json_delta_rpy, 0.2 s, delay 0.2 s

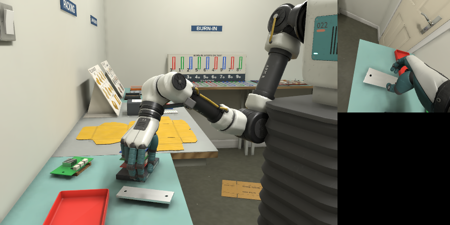R 515 -143 878, 1 2 -100, 77 64 3, 38, tips 15 19 125, 23 72 125, 7 72 125, -10 41 66, -22 39 59. Base. Camera 757 500 1190, -42 -88 -22, -90 43 0

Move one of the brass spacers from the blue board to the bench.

{"arm": {"position": {"x": -1.2, "y": -7.6, "z": 15.7}, "rotation": {"roll": -0.2, "pitch": 0.2, "yaw": -7.9}, "grip": 0.27, "thumb": {"thumb_x": 0.0, "thumb_y": 1.9, "thumb_z": -0.9}, "index": {"index_x": 0.0, "index_y": -3.0, "index_z": -0.5}, "middle": {"middle_x": 0.0, "middle_y": -3.0, "middle_z": -1.0}}}
